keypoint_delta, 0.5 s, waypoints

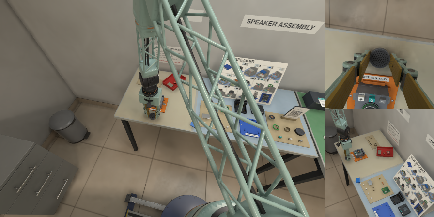R -72 873 573, 0 100 0, -98 0 22, 51. Base. Camera 901, 0 81 58, 100 0 0

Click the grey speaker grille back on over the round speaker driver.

R500484500487500502513500498 B500500500
